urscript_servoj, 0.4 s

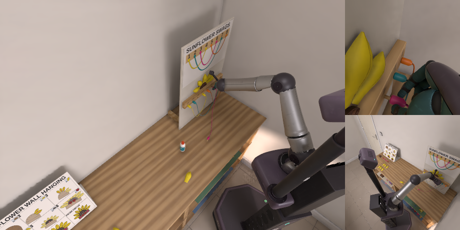R joints -15 47 15 79 108 -45 -41, 703 194 1077, 38 26 -89, 56 -83 0, 4, tips 16 33 124, 16 60 125, 6 44 67, -10 42 61, -21 40 55. Torso joints 802. Base. Camera -260 686 2096, 61 -12 -79, -20 -98 -1
servoj([-0.2633, 0.8244, 0.2688, 1.3853, 1.8821, -0.7818, -0.7222])
rq_move(244)
set_thumb([0.016, 0.033, 0.124])
set_index([0.016, 0.060, 0.125])
set_middle([0.006, 0.044, 0.067])
set_ring([-0.010, 0.042, 0.061])
set_little([-0.021, 0.040, 0.055])
set_torso([0.802])
set_base([0.000, 0.000, 0.0000])

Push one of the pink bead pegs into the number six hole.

servoj([-0.2644, 0.8303, 0.2706, 1.3745, 1.8846, -0.7852, -0.7274])
rq_move(253)
set_thumb([0.016, 0.036, 0.123])
set_index([0.016, 0.058, 0.124])
set_middle([0.006, 0.044, 0.068])
set_ring([-0.010, 0.042, 0.060])
set_base([0.000, 0.000, 0.0004])
